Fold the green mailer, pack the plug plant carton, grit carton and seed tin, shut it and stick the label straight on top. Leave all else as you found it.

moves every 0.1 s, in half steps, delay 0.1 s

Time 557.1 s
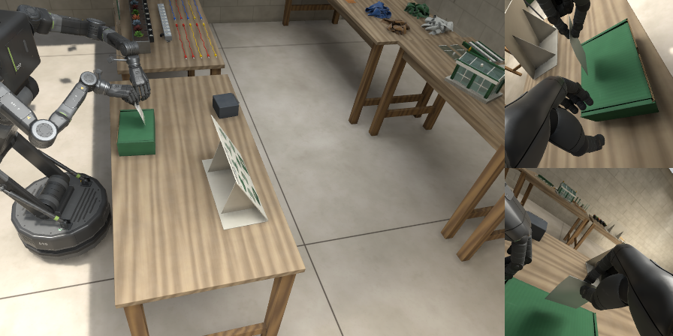C544 R388778633546588508588453508000t515542624i517553625m506545563r490543556l478542551e317765554 L382793670498600503449497586050t515486625i521421626m504421626r488420622l473418609e317748745

R497496498
L497498498
hold
R498498499
R497506498
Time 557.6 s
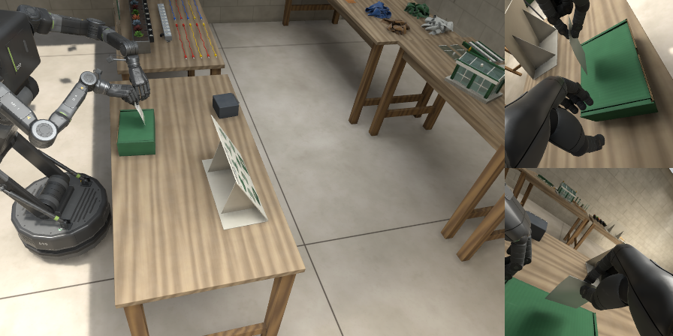C544 R388778633546588508588453508000t515542624i517553625m506545563r490543556l478542551e317765554 L382793670498600503449496586050t515486625i521421626m504421626r488420622l473418609e317748745

R495522497501500498500
R496536495
R496542495
R491538496
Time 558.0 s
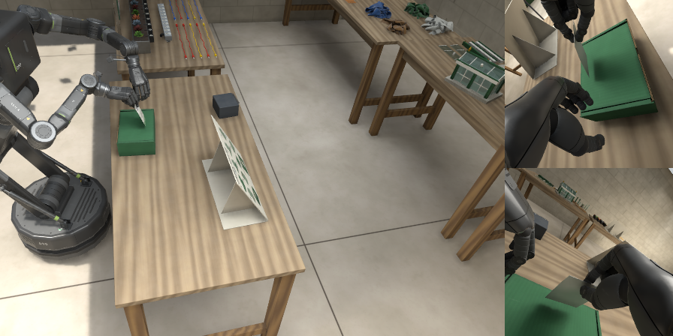C544 R388783633547588508588453508000t515542624i517553625m506545563r490543556l478542551e314768554 L382793670498600503449496586050t515486625i521421626m504421626r488420622l473418609e317748745

R477530494
R467526494t500507498i501493498e482512488
R466528493t499507498
R470534494i501493497 L501502477
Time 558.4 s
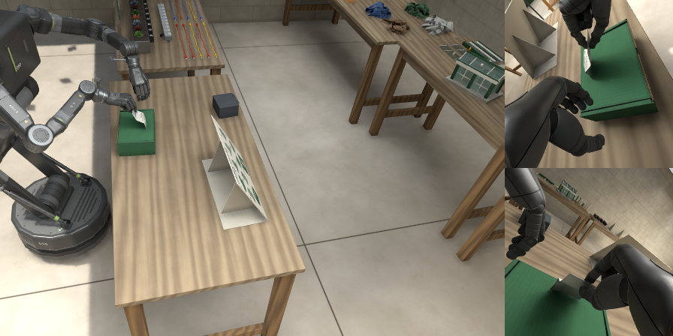C544 R383790632547588508588453507000t516541624i517552625m506545563r490543556l478542551e310771552 L382793670498600503449496586050t515486625i521421626m504421626r488420622l473418609e317748745

R472538495t500508497 L507510437
R477540494 L511520406
R482540495 L514524398
R485536494t501508498 L513530400
